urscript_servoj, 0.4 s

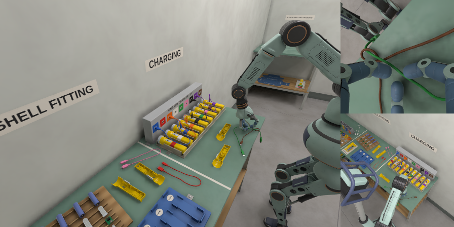R joints -18 39 107 -2 48 4, 343 125 12, -36 -10 -93, 89 26 -37, 19, tips 0 -17 133, 15 9 132, -15 9 132. Torso joints 268. Base. Camera 194 1087 679, 52 -67 -53, -81 -59 -4
servoj([-0.3124, 0.6840, 1.8701, -0.0410, 0.8317, 0.0721])
rq_move(221)
set_thumb([0.000, -0.017, 0.133])
set_index([0.015, 0.009, 0.132])
set_middle([-0.015, 0.009, 0.132])
set_torso([0.268])
set_base([0.000, 0.000, 0.0000])

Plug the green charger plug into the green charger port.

servoj([-0.3118, 0.7139, 1.8699, -0.0385, 0.8003, 0.0780])
rq_move(220)
set_thumb([0.000, -0.017, 0.132])
set_middle([-0.016, 0.009, 0.132])
